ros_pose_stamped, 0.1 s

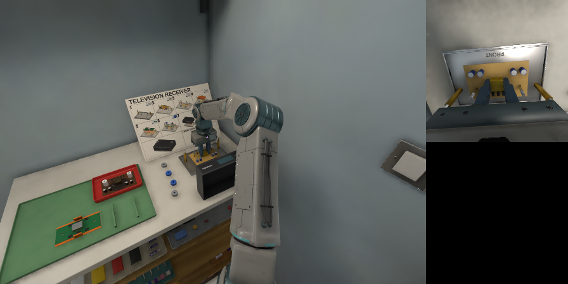R 626 -199 885, 0 -1 -100, -5 100 -1, 25. Base. Camera -1 107 1484, 69 -39 -61, -49 -87 0
pose: {position: {x: 0.6261, y: -0.1986, z: 0.8854}, orientation: {x: 0.027, y: -1.000, z: 0.003, w: 0.000}}
gripper: {position: 0.0253}
base: {forward: 0.0000, left: 0.0000, turn_left: 0.000}

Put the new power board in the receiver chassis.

pose: {position: {x: 0.6266, y: -0.1978, z: 0.8791}, orientation: {x: 0.029, y: -1.000, z: 0.001, w: -0.001}}
gripper: {position: 0.0195}
base: {forward: 0.0001, left: 0.0000, turn_left: 0.000}
